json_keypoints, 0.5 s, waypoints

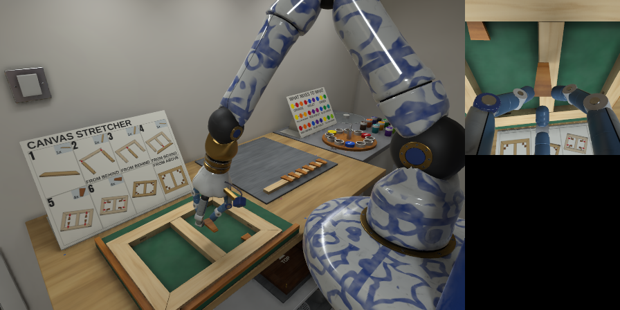R 427 216 898, 23 12 -97, 45 87 22, 23, tips 0 -20 147, 18 11 147, -15 8 145. Base. Camera -52 533 1325, 69 -59 -42, -66 -75 -2
{"arm": {"points": [399.3, 201.7, 1014.3, 417.3, 197.6, 893.8, 436.7, 234.9, 903.1], "thumb": [0.0, -20.4, 146.8], "index": [18.3, 10.7, 146.7], "middle": [-14.8, 8.5, 144.9]}, "base": [0.0, 0.0, 0.000]}

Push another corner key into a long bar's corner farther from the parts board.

{"arm": {"points": [398.0, 319.8, 990.2, 394.5, 310.7, 869.7, 407.4, 336.0, 870.8], "thumb": [0.0, -16.7, 145.5], "index": [14.8, 6.4, 144.9], "middle": [-14.7, 8.5, 144.9]}, "base": [0.1, 0.0, 0.000]}
